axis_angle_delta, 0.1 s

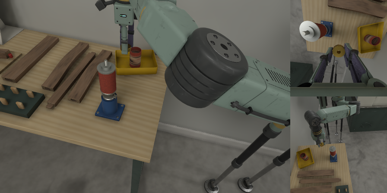R 674 -340 261, 0 0 -100, -18 -98 0, 33. Base. Camera 691 218 625, -12 -66 -74, -99 10 8

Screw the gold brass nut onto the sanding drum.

position: 1.8 2.0 2.7; rotation: 0.00 0.00 1.00 9.2; gripper: 0.0
base: 0.0 0.0 0.0
